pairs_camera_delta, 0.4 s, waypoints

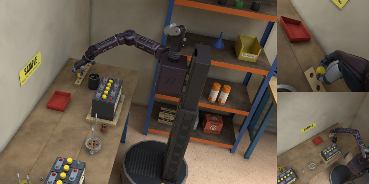R -415 -124 2000, -13 79 59, -97 3 -26, 18, tips 13 24 104, 20 54 105, 5 55 105, -8 33 50, -18 33 45. Base. Camera 2011, 13 -79 -59

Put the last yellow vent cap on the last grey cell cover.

position x=+45 y=-58 z=-55 rotation rx=+0.4 ry=-2.8 rz=-2.6 grip=-15 thumb thumb_x=+0 thumb_y=+11 thumb_z=-3 index index_x=-1 index_y=-4 index_z=-1 middle middle_x=+0 middle_y=-5 middle_z=-2 ring ring_x=+0 ring_y=+1 ring_z=-2 little little_x=+0 little_y=+2 little_z=-2 | base forward=+0 left=+0 turn_left=+0.0
